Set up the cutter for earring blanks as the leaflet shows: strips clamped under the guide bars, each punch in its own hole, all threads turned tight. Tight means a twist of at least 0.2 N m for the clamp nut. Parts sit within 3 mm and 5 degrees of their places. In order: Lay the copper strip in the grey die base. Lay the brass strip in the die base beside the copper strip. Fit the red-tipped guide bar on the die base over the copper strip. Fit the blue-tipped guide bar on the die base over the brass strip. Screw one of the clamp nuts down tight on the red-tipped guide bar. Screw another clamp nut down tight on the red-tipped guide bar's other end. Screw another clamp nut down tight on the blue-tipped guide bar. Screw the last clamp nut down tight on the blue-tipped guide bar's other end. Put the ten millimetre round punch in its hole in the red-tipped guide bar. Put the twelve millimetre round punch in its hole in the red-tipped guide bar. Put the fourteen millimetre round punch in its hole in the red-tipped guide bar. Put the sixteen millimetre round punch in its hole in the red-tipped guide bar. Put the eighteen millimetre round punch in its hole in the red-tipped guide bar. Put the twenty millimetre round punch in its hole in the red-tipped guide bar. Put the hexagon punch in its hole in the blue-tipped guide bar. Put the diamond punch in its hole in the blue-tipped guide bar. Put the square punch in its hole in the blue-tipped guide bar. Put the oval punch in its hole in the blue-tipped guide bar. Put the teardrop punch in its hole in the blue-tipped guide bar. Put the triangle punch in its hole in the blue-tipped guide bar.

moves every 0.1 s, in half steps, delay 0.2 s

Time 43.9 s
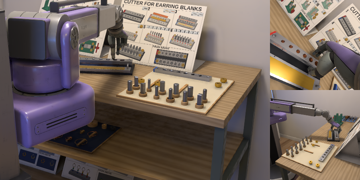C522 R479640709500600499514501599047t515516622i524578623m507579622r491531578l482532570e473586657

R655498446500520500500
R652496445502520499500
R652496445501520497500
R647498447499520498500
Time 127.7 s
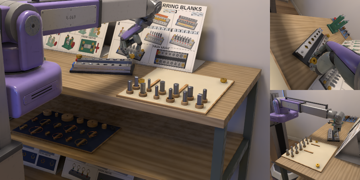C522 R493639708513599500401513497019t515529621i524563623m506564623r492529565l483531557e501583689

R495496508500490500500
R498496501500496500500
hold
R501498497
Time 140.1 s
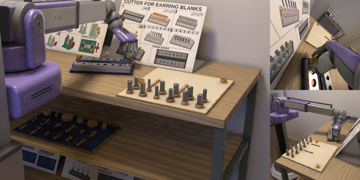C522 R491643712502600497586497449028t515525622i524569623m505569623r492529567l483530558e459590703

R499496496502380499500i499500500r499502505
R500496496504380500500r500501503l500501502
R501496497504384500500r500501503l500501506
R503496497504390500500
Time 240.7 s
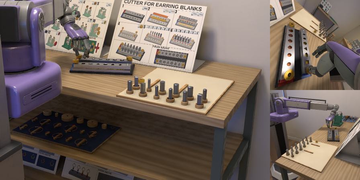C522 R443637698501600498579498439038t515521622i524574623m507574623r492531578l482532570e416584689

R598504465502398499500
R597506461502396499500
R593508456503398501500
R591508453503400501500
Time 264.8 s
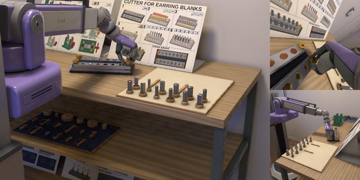C522 R490643695502600501599497515016t514531621i524564623m505562622r492529565l483531557e454590660

R500498500497614499500t506527488i497483495m501488494
R500498500497614499500t505526489i497484495m501488495
R500498500498614501500m501489495
R500498500496598501500t505525489
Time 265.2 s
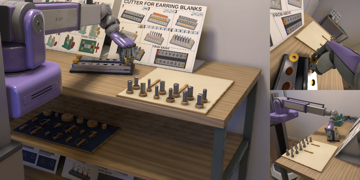C522 R490643695503600499580497441017t515531622i524564623m505562622r492528564l483531557e455590682

R502496499496570501500t505527488i498482495m500488494
R502496499498542501500
Rt504528487i497481494m500487494
hold
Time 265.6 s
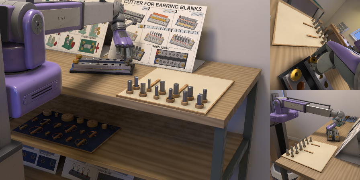C522 R490643695502600497533496406017t515531622i524564623m506562622r492528564l483531557e466591697

hold
Rt502515495i499490498m499493497r500500499
R502496499501496502500t500501500i501500500m499500500r500500499
R502496499500484500500t500499500m500501500r499500500
R502498499500466500500i500501500r499500500
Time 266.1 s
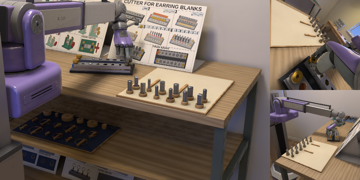C522 R490643695501600496529496404017t515531622i524564623m506563622r492528564l483531557e468591699

R499498498500436500500t500500499m501500500r500500499
R499498498500408500500t500499500i500501500m500500499r500500499
R499498498500392500500t500495499i499505499m500504499r500500501l500500501
R499498498500386500500t500494500i499505500m500506500r500501505l500500502
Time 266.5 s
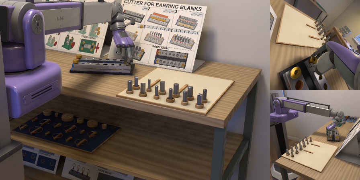C522 R490643695501600497551497414021t515529622i525566623m506566623r492528565l483531557e463591695

R499498496502386499500t500497500i499503500m500506500r500501506l500500509
R498498494502384499500m500502500l500500506
R500498494502384499500m500499500r499501504l500501506
R500498496503388501500r499501503
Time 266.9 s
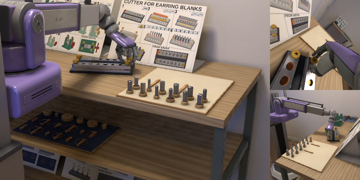C522 R490643695503600498596497473032t515524621i524571623m506571623r492529569l483531560e453590677

R500498496503390501500r500501503
R500498496504392500500r500501503l500501502
R502498495504396500500r500501503l500501502
R503498497503398501500t500500501r500501503l500501505
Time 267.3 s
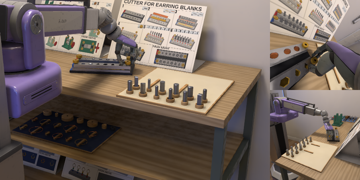C522 R489644695502600500587498550030t515525621i524570623m506570623r492530574l482531565e456589655

R503498497503398501500
R504496499503394503500
R504496499503392503500
R502496499501390504500
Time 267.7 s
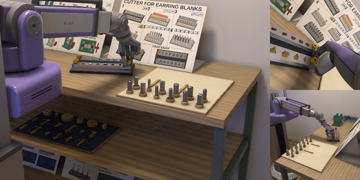C522 R489644695502600501532498595030t515525622i524570623m506570623r492532578l482532569e470589645

R502498499501388504500
R502498499501386504500
R502498499500384504500
R502498499500386504500
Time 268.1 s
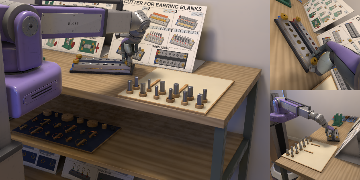C522 R490643695500600502458498591030t515525622i524570623m506570623r492532578l482532570e489590650

R502498499498402505500
R502496499497428503500
R502496499499460503500
R499496498499482503500
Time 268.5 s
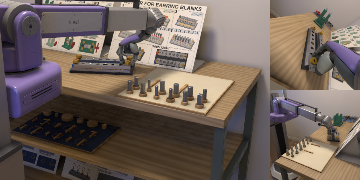C522 R490644695498600502407497537030t515525622i524570623m506570623r492532578l482532570e503590667

hold
hold
hold
R501498497500502500500t500505500i500495500m500497500
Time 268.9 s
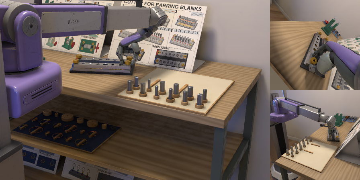C522 R490643695496600501402496519030t515525622i524570623m506570623r492532578l482532570e505591673

Rt500506500i500493500m500494500
R501498497500502500500t500506499i500493499m500491500
R499498498500504500500t500501499i500494499m500495500
R499498498500516500500t500502499i500499500m500501500
R499498498500532500500t501514496i499494499m500496498r500499498l500500499
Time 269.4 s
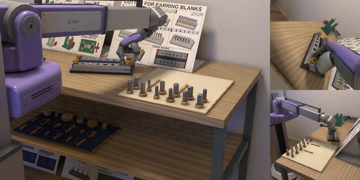C522 R490643695496600500402496520021t515528623i524564623m506565623r492532578l482532570e505591673

R499498498500562500500t503525491i498489498m499490496r500499496l501499496
R499498498502592499500m499489495
R497498497502608499500t504525490i498488497r500499496l502499496
R497498497501614497500t504527488i498487496m500489495r500499496l501500496
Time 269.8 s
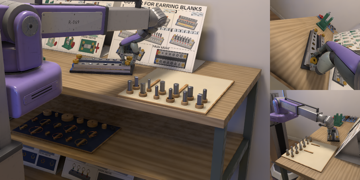C522 R490644695496600500409497542018t514529622i524563623m506564623r492531577l482532569e503591667

R497498499501614497500t506530487i497486496m500487495r500499496l501499496
R497498499502612499500t511530487m500487494r500499496l501499496
R499498498502612499500t515529487m499487494r500499496l501500496
R497498497502610499500t519527488i497484495m499487494r500499496l501500497
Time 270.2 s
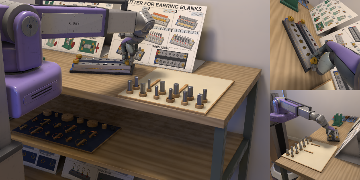C522 R490644695499600502464498593016t506531621i525561623m506563622r492530572l483531563e489590650

R495496498501608497500t519524489r500499496l500500497
R491498499501602497500t517524489i497481495m500490496r500499496l500500498
R490498502501600497500
R491498504501604497500t508524489i497484496r500500497
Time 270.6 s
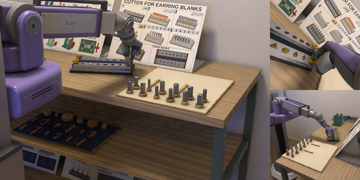C522 R491644694500600502539498592013t509534621i524564623m505561621r492529568l484531558e470589645

R493498505499610498500t508523490i497485496m500492496
R494498507499614496500t508522491i497486496
R496498506499614496500t510520492r499501498
R498498505499616498500t511520492
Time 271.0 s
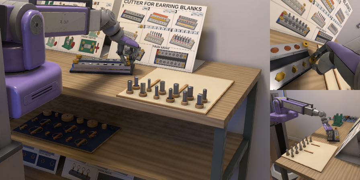C522 R490644694502600502590498544013t507534620i524564623m506561622r492528565l483531557e456590655

R498498505497614499500t512520492
R500498504498612501500
R500498506498614501500
R502498506498614501500
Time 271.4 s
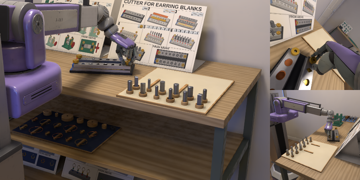C522 R490644694503600500594497466013t507534620i524564623m506561621r492529565l483531557e453590677

R503496503496596501500
R503496503498568501500
R503496503498540501500
R504496500498518501500
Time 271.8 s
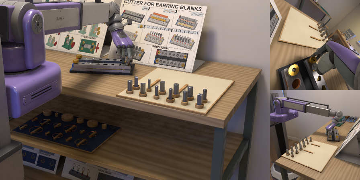C522 R489644694502600497546497411013t507534620i524564623m506561621r492529565l483531557e464591695

Rt513521492r500500498
hold
hold
hold
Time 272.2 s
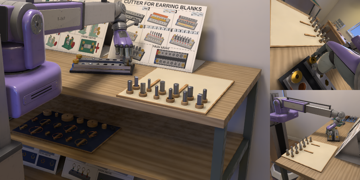C522 R489644694501600496529496404013t507534621i524564623m506561621r492529565l483531557e468591699

Rt507511497i499493499m500496499r500500499
R503498501500496500500t500501500i501500500m500501500r500500501l500500501
R503498501500484500500t500499500i500501500r499500500l500500501
R502498499500466500500r500500499l501500500
R502498499501436502500t501499500i499500500m500500499r500500499l500500499
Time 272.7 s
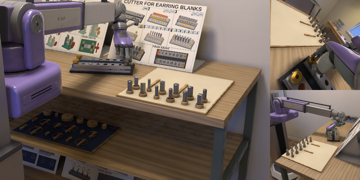C522 R489644695501600496530496405015t507533621i525564623m506561622r492529565l483531557e468591699

R502498499501408502500t501499500i500501500m500500499
R501498497502390499500t501495500i500505500m500504500r500500501l500500501
R499498498501386497500t505492500i500506499m501508500r500501505l500501505
R499498496501386497500t507492501i499503500m501509501r500501506l500499508
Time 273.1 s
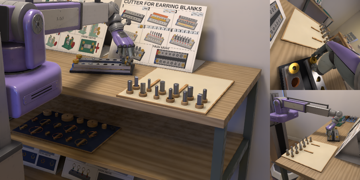C522 R490644695501600497565497424019t507531621i524566623m505564622r492529565l483531556e460591691

R499498496502386499500t506496501m501505501l500501507
R498498494502386499500t504499501i500499500m500500501r499501503l500500506
R499498496502386499500t501502500m500497500r499501503l500500505
R500498496503392501500r499501503l500500505
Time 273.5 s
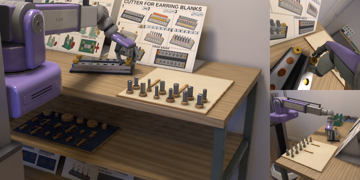C522 R490644695503600499600497493034t514523622i524571623m506573622r492530571l483530563e452590670

R500500496503394501500r500501503
R502500495503398501500t499501500r500501503
R503498497503400501500l500501502
R503498497503400501500
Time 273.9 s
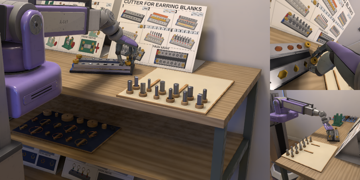C522 R489644695503600501577498564030t516525622i524570623m506570623r491531575l482531568e458589651

R503498497503396503500r500500501
R504498499501392504500l500501501
R503498501501388504500
R503496501501386504500
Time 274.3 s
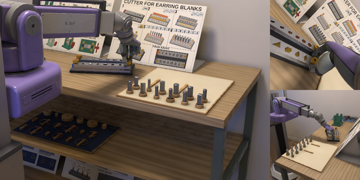C522 R489644694502600502517498599029t515526622i524570623m506570622r491532578l482531570e474590645

R502496499502386506500
R502498499500384504500
R502498499498386505500
R502498499497400503500
